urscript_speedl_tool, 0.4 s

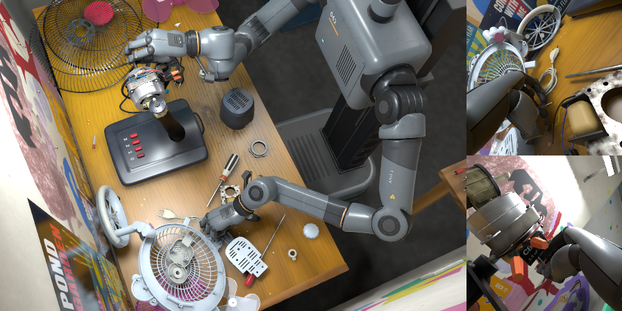R -212 981 656, -86 51 -4, -49 -84 -21, 1, tips 17 38 123, 24 55 124, 6 56 124, -14 43 56. L 1 1380 321, -9 96 -28, 94 17 29, 3, tips 17 -33 107, 25 -60 109, 6 -44 75, -13 -40 66. Base. Camera 1384, 3 93 38, 100 -4 0

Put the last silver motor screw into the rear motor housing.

speedl(in_tool([0.000, 0.000, 0.000, 0.00, 0.00, 0.00]), a=5) # right
rq_move(255) # right
set_thumb([0.000, 0.000, 0.000]) # right
set_index([0.000, 0.000, 0.000]) # right
set_middle([0.000, 0.000, 0.000]) # right
set_ring([0.000, 0.000, 0.000]) # right
speedl(in_tool([0.003, -0.002, 0.008, 0.00, 0.00, 0.00]), a=5) # left
rq_move(255) # left
set_thumb([-0.001, -0.013, 0.000]) # left
set_index([-0.001, 0.013, 0.000]) # left
set_middle([0.000, 0.000, 0.000]) # left
set_ring([0.000, 0.000, 0.000]) # left
set_base([0.000, 0.000, 0.002])
